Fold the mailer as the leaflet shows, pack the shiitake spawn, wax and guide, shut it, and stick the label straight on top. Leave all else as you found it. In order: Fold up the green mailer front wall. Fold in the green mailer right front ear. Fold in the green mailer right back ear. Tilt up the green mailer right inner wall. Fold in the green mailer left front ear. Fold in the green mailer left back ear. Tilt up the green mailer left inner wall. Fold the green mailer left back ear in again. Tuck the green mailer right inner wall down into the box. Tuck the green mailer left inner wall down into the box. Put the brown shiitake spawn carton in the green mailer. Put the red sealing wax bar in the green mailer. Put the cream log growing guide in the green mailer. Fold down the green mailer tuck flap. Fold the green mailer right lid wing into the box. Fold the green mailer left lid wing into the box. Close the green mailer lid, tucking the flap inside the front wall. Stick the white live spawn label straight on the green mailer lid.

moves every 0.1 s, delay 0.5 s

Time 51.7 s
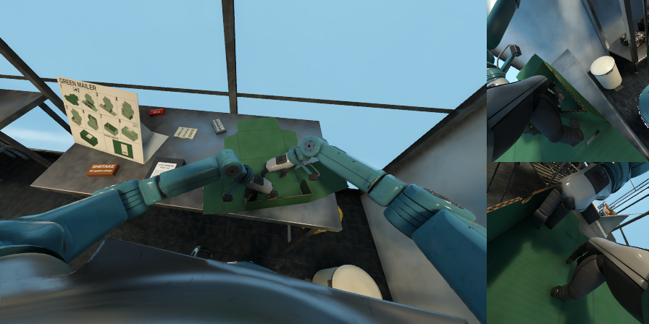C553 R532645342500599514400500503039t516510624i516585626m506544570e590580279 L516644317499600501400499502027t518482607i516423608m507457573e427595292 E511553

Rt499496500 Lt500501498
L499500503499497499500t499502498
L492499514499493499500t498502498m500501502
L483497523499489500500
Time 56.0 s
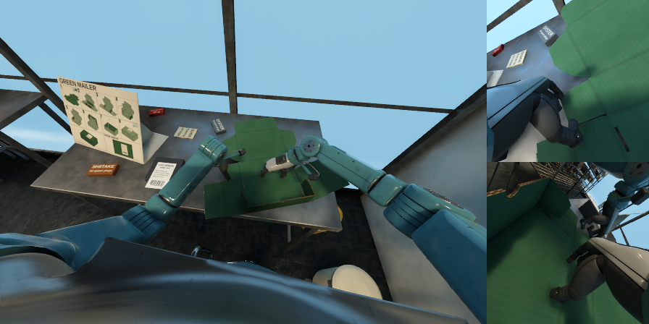C553 R532645342500599514400500503042t516508624i515588626m506544572e589579279 L483646344523595477539470413029t516483607i516423608m506456574e437606278 E511553

L531496502510509494500
L531505506515510499500e502501498
L529514509518509504500e500499503
L526520509519506507500e505500502
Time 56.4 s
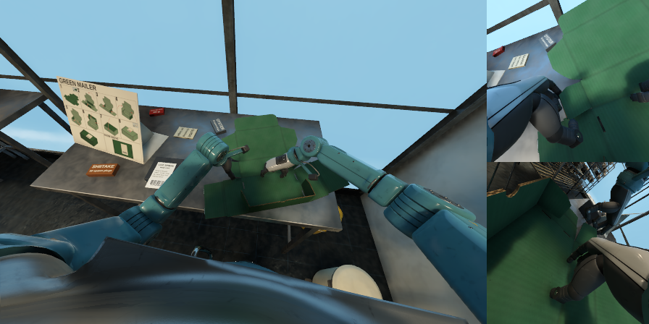C553 R532645342500599514400500503042t516508624i515588626m506544572e589579279 L490636339531593479536469412029t516483607i516422608m506457574e435606277 E511553

L522524508518502509500e513502497
L518525507514499509500
L514522506510498508500
L508513505506499505500
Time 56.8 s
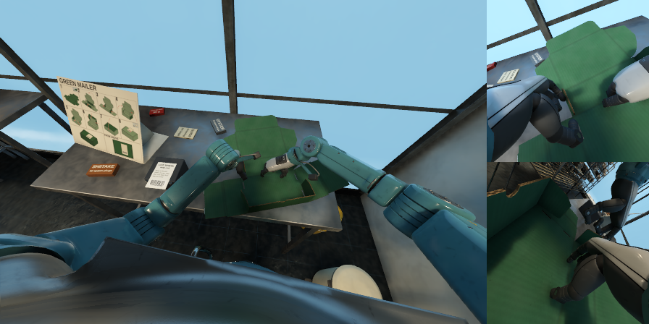C553 R532645342500599514400500503043t516508624i515588626m506544572e589579279 L503635341534594492523484404029t516483607i516423607m506456574e437606277 E511553

L502505503i500500501
hold
Li500499501
hold
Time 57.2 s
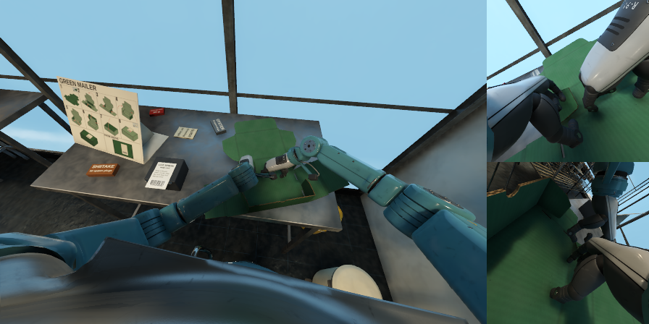C553 R532645343500599514400500503042t516508624i515588626m506544572e589579279 L511644344521597514521510403028t516483607i516423607m506456574e442607276 E511553

hold
hold
hold
hold
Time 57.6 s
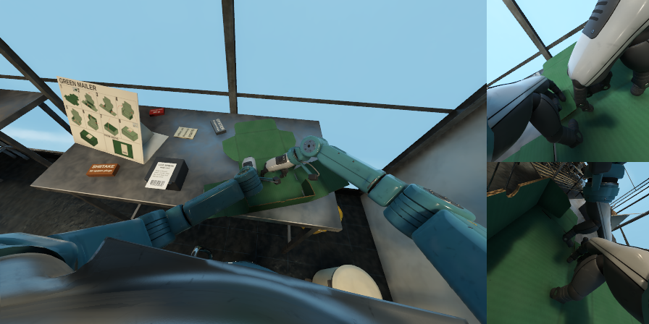C553 R532645342500599514400500503042t516508624i515588626m506544572e589579279 L512646345518597518521514403028t516483607i516423608m506456574e445607276 E511553

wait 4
Li499499499
hold
hold
hold
L499500501499500500500
L492490499495501496500i500500501
L484479496492502491500
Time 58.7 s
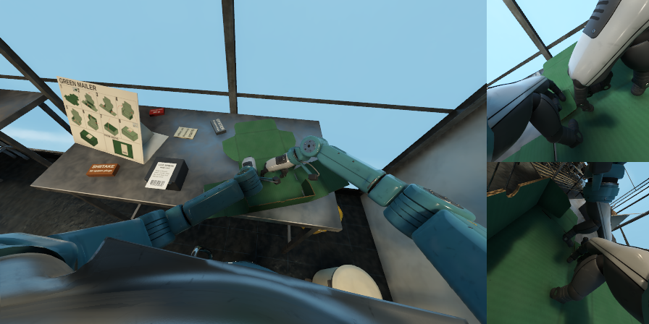C553 R532645342500599514400500503042t516508624i515588626m506544572e589579279 L512646345518597518521514403029t516483607i516423607m506456574e444607276 E511553

L478477494492503491500
L474481493494502494500
L471487493497501497500
L471491494
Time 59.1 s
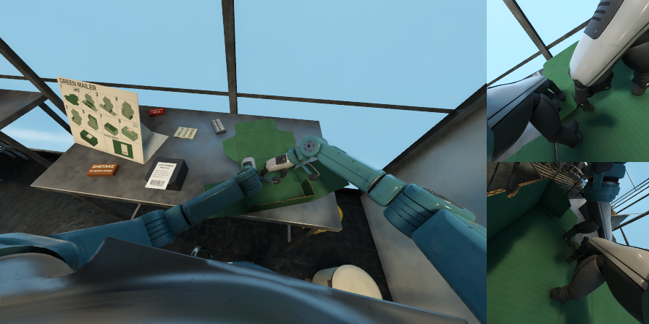C553 R532645342500599514400500503042t516508624i515588626m506544572e589579279 L511645345519597517521512403029t516483607i516422607m506456574e444607276 E511553

L481496496499500500500
hold
L500501502
hold
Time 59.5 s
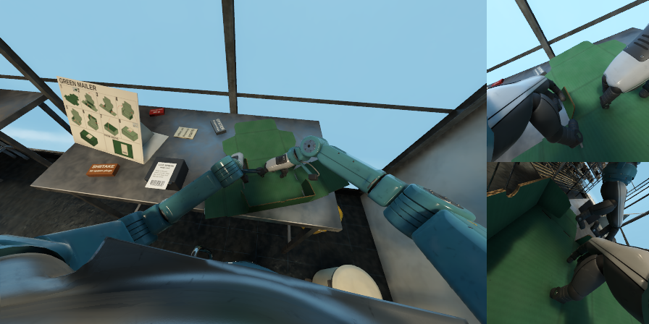C553 R532645342500599514400500503042t516508624i515588626m506544572e589579279 L501636341530595507519501402029t516483607i516422608m506456574e433607274 E511553

hold
hold
L484505489499498506500
L468509476498495513500
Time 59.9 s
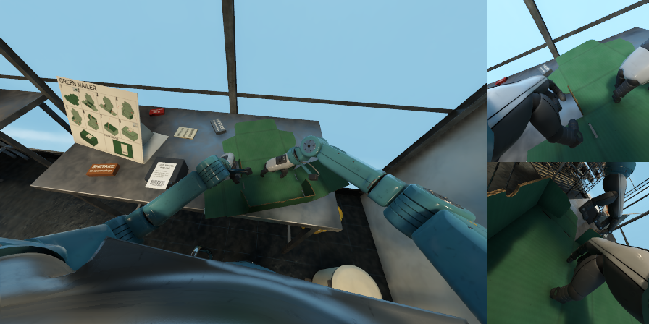C553 R532645342500599514400500503043t516508624i515588626m506544572e589580279 L495634339531595506519500402029t516483607i516422608m506456574e425606272 E511553

L462512471498494515500
R505513500 L464514473498495514500
R505511500 L471523481498497510500
R505510500 L480531490498498505500
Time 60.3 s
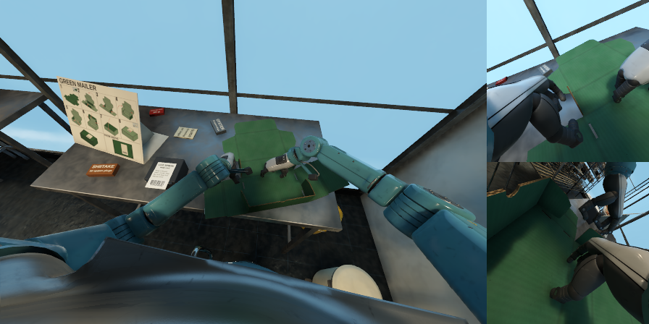C553 R532645342500599514400500503043t516508624i515588626m506544572e589579279 L494634338529595506519500402029t516483607i516422608m506456574e425606272 E511553

R504508500 L488530496499499502500
R504506500500501499500 L495523501
R504505500500505499500 L496513511500504500500
R502505501500509499500 L494507520499509501500
